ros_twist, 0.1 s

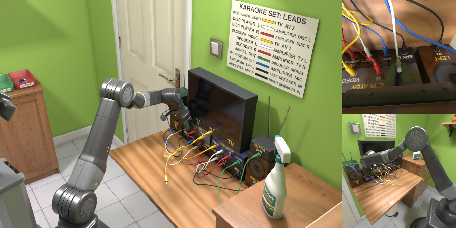R 781 56 902, 39 -10 -92, 25 97 0, 10. Base. Camera -393 -850 1822, 66 57 -49, 65 -76 -1

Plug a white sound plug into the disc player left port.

twist: {linear: {x: 0.000, y: 0.000, z: 0.000}, angular: {x: 0.01, y: 0.02, z: 0.01}}
gripper: {position: 0.021}
cmd_vel: {linear: {x: 0.000, y: 0.000}, angular: {z: 0.00}}
